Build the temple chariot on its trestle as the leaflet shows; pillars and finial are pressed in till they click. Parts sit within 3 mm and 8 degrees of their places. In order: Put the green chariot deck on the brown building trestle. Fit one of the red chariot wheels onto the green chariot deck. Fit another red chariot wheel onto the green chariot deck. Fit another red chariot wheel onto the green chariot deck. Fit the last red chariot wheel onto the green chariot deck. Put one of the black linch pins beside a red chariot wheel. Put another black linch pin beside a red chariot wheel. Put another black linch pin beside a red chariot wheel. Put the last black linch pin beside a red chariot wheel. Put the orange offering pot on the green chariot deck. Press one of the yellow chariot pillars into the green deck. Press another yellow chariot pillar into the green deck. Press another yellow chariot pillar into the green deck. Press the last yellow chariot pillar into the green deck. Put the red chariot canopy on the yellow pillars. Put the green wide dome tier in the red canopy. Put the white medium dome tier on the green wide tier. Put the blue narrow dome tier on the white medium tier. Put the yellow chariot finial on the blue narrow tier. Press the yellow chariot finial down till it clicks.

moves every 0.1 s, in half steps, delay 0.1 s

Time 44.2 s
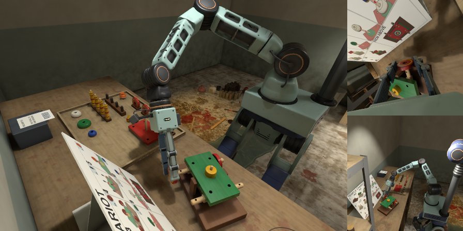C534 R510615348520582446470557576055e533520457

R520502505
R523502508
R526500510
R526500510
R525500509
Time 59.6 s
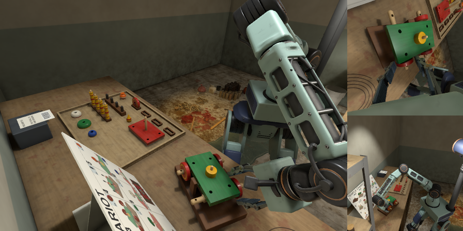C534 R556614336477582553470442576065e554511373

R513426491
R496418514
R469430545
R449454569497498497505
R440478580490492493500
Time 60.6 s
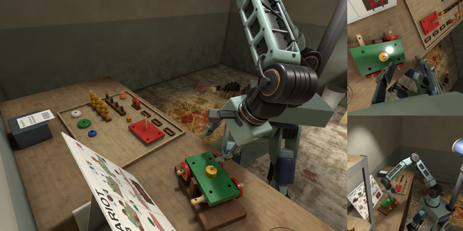C534 R538595360480589542460454579070e551491409

R434508587492494494500
R436508583492492494500
R435506585492492494500
R437506586492494494500
R437508586491494496500
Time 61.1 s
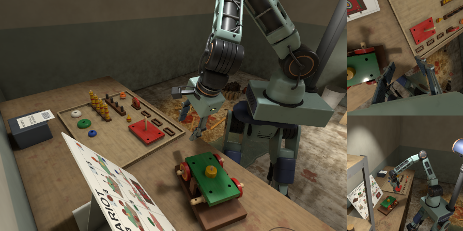C534 R518597385485594531451465580070e554489439

R436508587491494496500
R437506586492494494500
R434506587492494494500
R436508587491492496500
R437508586491492496500
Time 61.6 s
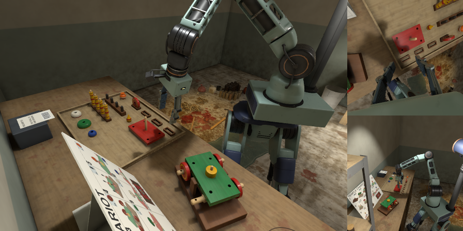C534 R500600408489597521444476580070e556494459

R438506584492494494500
R437506586492494494500
R435508589491494496500
R439508586491494496500
R438506584491492496500
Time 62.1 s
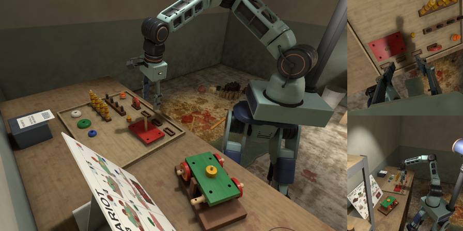C534 R482602431494599511438487578070e556506472

R437508586489492495500
R437508586488492492500
R442512579490492493500
R448520571493494497500
R463524553
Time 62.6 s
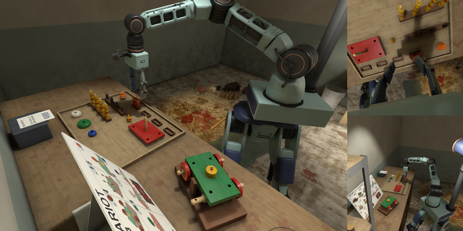C534 R467604450500600501433499574070e551518476

R479526528
R492520507
hold
R500500500
hold
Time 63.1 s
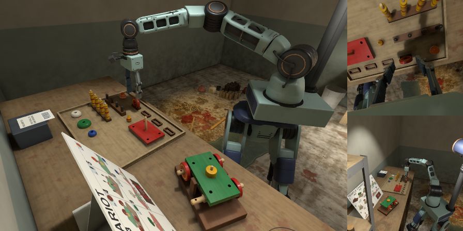C534 R461609457500600500432500573070e547525475

hold
hold
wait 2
R499510502
R501522503
R503540503
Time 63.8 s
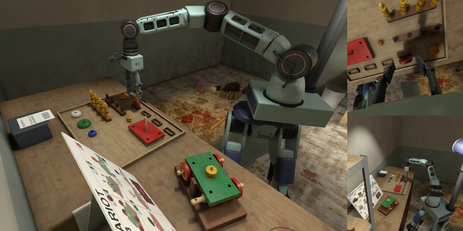C534 R461611458500600500432500573070e547525475

R503550503
R503546503498500499500
R499534502
R499522502
R500512500
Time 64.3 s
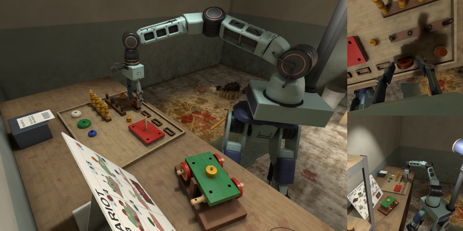C534 R462621458500600499432501573070e546531477

R500504500
hold
R500500500500500500474
hold
hold
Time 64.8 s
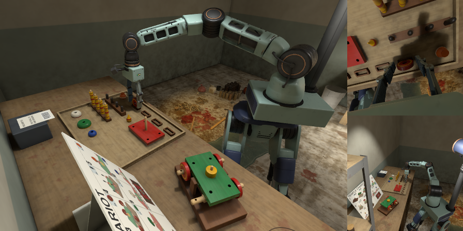C534 R462622458500600500432501573059e546531477

hold
hold
hold
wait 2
R500480500
R501458498
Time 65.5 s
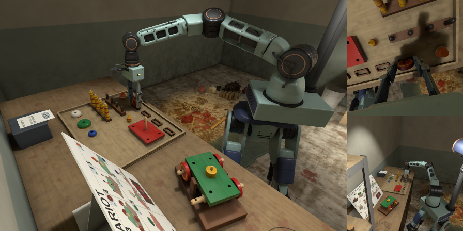C534 R462621458500600500432501573055e546531477

R505428489
R510412474
R519414449502500501500
R526434428504502502500
R533456412509506504500
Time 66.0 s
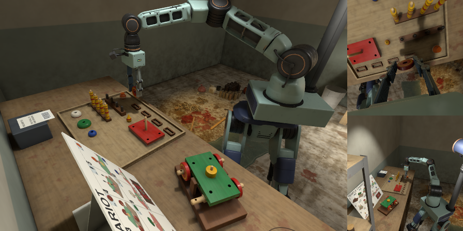C534 R466601448499600501432498574055e550517475

R535476404515510507500
R538486396516510507500
R537492398513508506500
R538494396510508507500
R537494398508508506500
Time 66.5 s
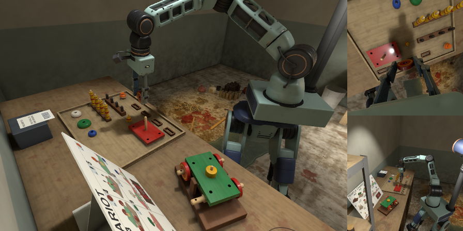C534 R476597422492599515440484578055e551503463

R538492396508508506500
R538492396511508505500
R539492399511508505500
R539492399508508506500
R539492399508508506500
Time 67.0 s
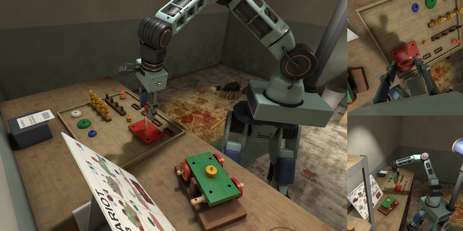C534 R488594395487596525447472580055e548497444

R540494397511506505500
R537494398511506505500
R536494400508508506500
R540492397508508506500
R539492399511508505500
